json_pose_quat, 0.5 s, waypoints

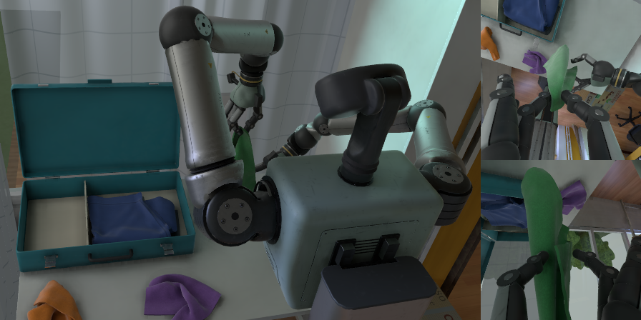R 515 7 335, -23 73 -65, -96 -29 0, 38, tips 0 -28 145, 23 103 129, 0 27 147, -23 103 129. L 509 65 566, 0 -1 -100, 26 -97 1, 0, tips 0 9 145, 23 -83 143, 0 -8 147, -23 -78 145. Base. Camera -588 480 1320, 75 -29 -59, -27 -96 13
{"right": {"position": [0.515, 0.007, 0.335], "rotation": [0.247, -0.730, 0.540, 0.338], "gripper": 0.038, "thumb": [0.000, -0.028, 0.145], "index": [0.023, 0.103, 0.129], "middle": [0.000, 0.027, 0.147], "ring": [-0.023, 0.103, 0.129]}, "left": {"position": [0.509, 0.065, 0.566], "rotation": [0.005, 0.992, 0.129, 0.000], "gripper": 0.000, "thumb": [0.000, 0.009, 0.145], "index": [0.023, -0.083, 0.143], "middle": [0.000, -0.008, 0.147], "ring": [-0.023, -0.078, 0.145]}, "base": [0.000, 0.000, 0.000]}

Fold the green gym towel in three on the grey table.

{"right": {"position": [0.514, 0.011, 0.333], "rotation": [0.246, -0.731, 0.539, 0.340], "gripper": 0.027, "thumb": [0.000, -0.025, 0.144], "index": [0.023, 0.102, 0.129], "middle": [0.000, 0.022, 0.146], "ring": [-0.023, 0.102, 0.130]}, "left": {"position": [0.508, 0.064, 0.566], "thumb": [0.000, -0.021, 0.127], "index": [0.023, -0.088, 0.140], "middle": [0.000, 0.034, 0.117]}}
